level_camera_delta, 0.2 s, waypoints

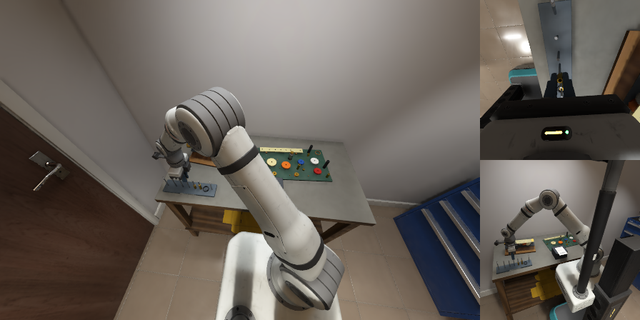R -261 645 415, 1 100 0, 11 0 99, 10. Base. Head 8 51. Camera 746, 0 77 63, 100 0 0

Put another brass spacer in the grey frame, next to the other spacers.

R500504499500500500490 B500500500 E500500
